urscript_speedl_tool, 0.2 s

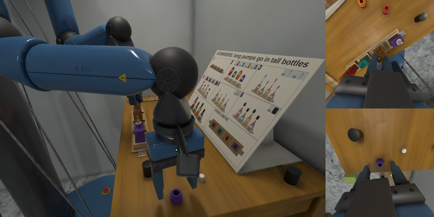R 12 269 228, 0 100 0, 95 0 30, 61. L -103 184 507, 13 99 -9, -58 0 -81, 19. Base. Camera 315, -2 40 92, 100 5 0

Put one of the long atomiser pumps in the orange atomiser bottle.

speedl(in_tool([0.000, 0.000, 0.000, 0.00, 0.00, 0.00]), a=5) # right
rq_move(90) # right
speedl(in_tool([0.000, 0.000, 0.000, 0.00, 0.00, 0.00]), a=5) # left
rq_move(183) # left
set_base([0.000, 0.000, 0.00])
